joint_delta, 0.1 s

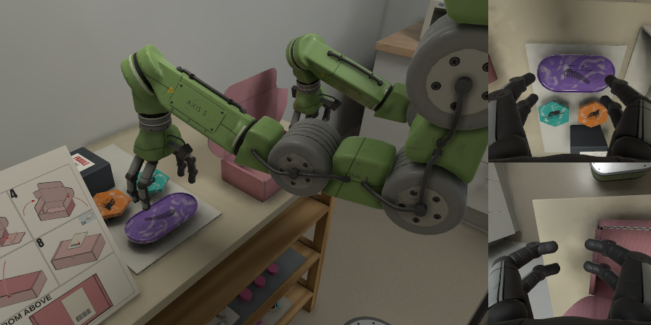R joints -17 -19 76 55 48 -157 -14, 469 -159 81, 0 -31 -95, 0 95 -31, 35, tips 18 -23 131, 18 29 135, -18 28 134, -18 -23 131. L joints 14 -1 76 36 58 -146 -45, 535 311 111, 0 0 -100, 0 100 0, 104, tips 18 60 147, 18 -59 147, -18 -60 147, -18 60 147. Torso joints 692. Base. Camera -2 667 603, 54 -62 -57, -74 -67 1

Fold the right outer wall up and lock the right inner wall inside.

R553517575439603490492499t500500499i500497497m500497498r500500500 L500495505502501498501501t500500500i500500500m500500500r500500500
